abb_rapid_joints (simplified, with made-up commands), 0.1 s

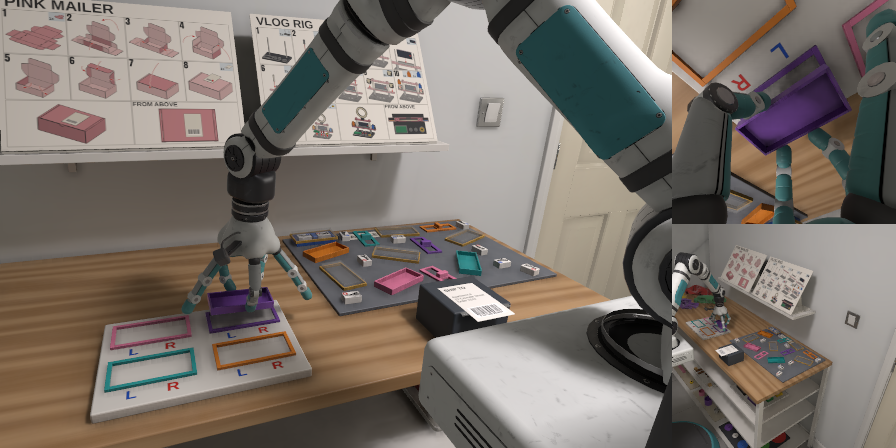R joints -33 37 97 0 41 32, 554 318 62, 7 5 -100, 100 0 7, 54, tips 0 -35 147, 102 -33 138, 21 29 146, -21 29 146, -102 -33 138. Torso joints 701. Base. Camera -149 446 453, 87 -36 -34, -37 -93 4
MoveAbsJ [-32.6,37.3,96.5,0.2,41.1,32.1], v10, fine, tool0;
g_MoveTo 54.2;
Set_thumb [0.0,-34.5,146.6];
Set_index [101.7,-33.2,138.3];
Set_middle [20.8,28.6,146.5];
Set_ring [-20.8,28.6,146.5];
Set_little [-101.7,-33.2,138.4];
Set_torso [701.4];
Set_base [0.0,0.0,0.0];

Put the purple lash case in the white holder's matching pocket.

MoveAbsJ [-32.8,38.2,96.9,0.1,39.9,32.6], v40, fine, tool0;
g_MoveTo 50.1;
Set_thumb [0.0,-31.7,145.8];
Set_index [102.2,-33.2,137.7];
Set_middle [21.4,26.6,146.2];
Set_ring [-21.4,26.5,146.2];
Set_little [-102.2,-33.2,137.7];
Set_base [-0.1,0.1,0.0];
